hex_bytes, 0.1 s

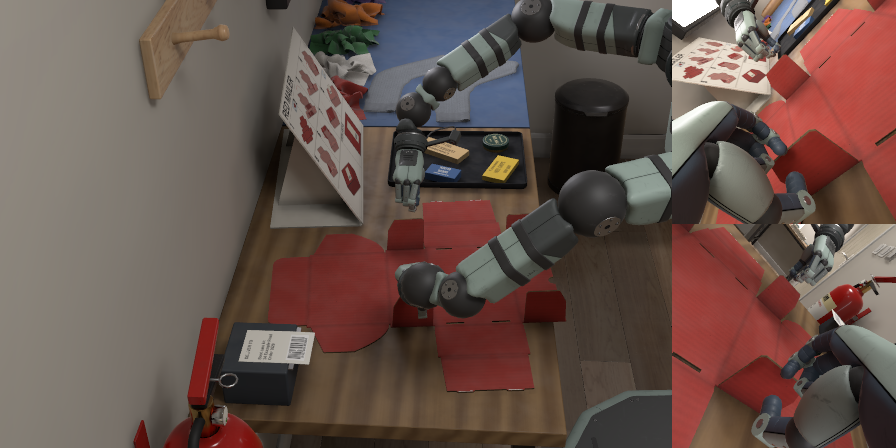R 101 1030 1536, -1 97 -25, -21 -24 -95, 11, tips 15 23 90, 15 56 91, 5 36 63, -8 34 55. L 89 1029 1250, 1 97 25, 14 24 -96, 10, tips 14 -23 91, 14 -56 91, 5 -37 63, -9 -34 55. Base. Camera 1105, -3 57 82, 100 5 0

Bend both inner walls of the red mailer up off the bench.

8716E07FA829808805DD28008008008008008008008008008008008008548FB805800800800DF6800800800800800800800800800800800800800800800
